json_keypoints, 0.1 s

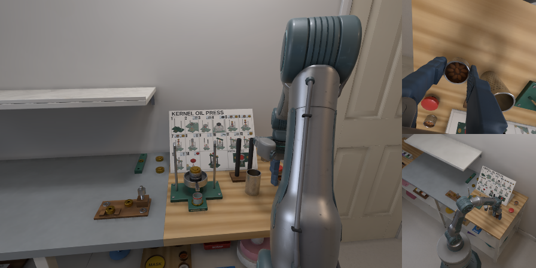R 480 -174 67, 2 -1 -100, -1 100 -1, 46. Base. Camera -180 167 515, 93 -8 -35, -9 -100 -1
{"arm": {"points": [478.7, -172.5, 187.1, 480.6, -206.5, 67.4, 480.3, -140.6, 66.8]}, "base": [0.0, 0.0, 0.000]}

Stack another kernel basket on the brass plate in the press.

{"arm": {"points": [447.8, -121.4, 212.1, 448.4, -150.8, 92.2, 447.9, -93.1, 92.0]}, "base": [0.0, 0.1, 0.000]}
